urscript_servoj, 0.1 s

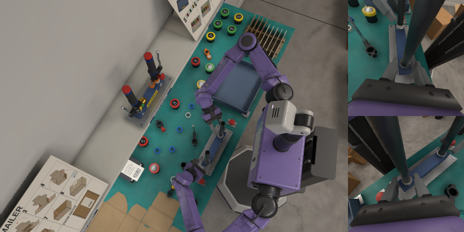R joints 103 57 56 120 120 72 -118, 307 -104 90, -53 55 -65, 72 69 1, 42. L joints 84 60 76 117 111 67 -101, 345 81 79, -39 -66 -64, -86 50 0, 44. Torso joints 721. Base. Camera 290 348 1556, 17 -31 -94, -97 -24 -10
servoj([1.8064, 0.9942, 0.9709, 2.0988, 2.0976, 1.2577, -2.0624]) # right
rq_move(140) # right
servoj([1.4596, 1.0388, 1.3268, 2.0500, 1.9440, 1.1752, -1.7686]) # left
rq_move(135) # left
set_torso([0.721])
set_base([0.000, 0.000, 0.0000])

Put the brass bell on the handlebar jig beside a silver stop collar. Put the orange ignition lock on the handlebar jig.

servoj([1.8702, 1.1490, 0.9434, 2.1080, 2.0717, 1.3167, -2.0577]) # right
rq_move(32) # right
servoj([1.5012, 1.1213, 1.3308, 2.0051, 1.9554, 1.3148, -1.8988]) # left
rq_move(111) # left
set_base([0.000, 0.000, -0.0002])
